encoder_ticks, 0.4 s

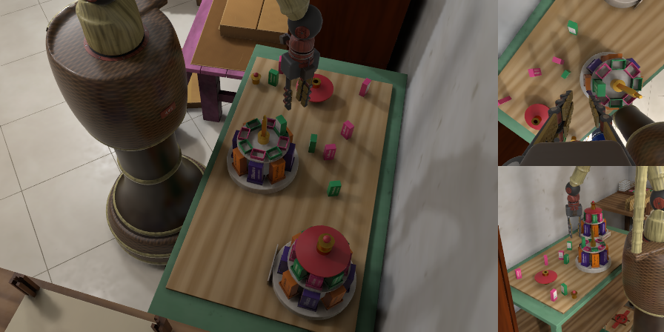R joints -27 18 37 95 -1 29 47, 501 234 1005, 1 0 -100, -34 -94 0, 35. Torso joints 385. Base. Camera 956 -513 1986, -35 42 -84, 76 65 0
1746,2257,2469,3125,2042,2384,2583,35,385,0,0,2048

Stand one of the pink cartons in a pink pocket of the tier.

1674,2440,2430,2944,2044,2424,2622,34,385,0,0,2048
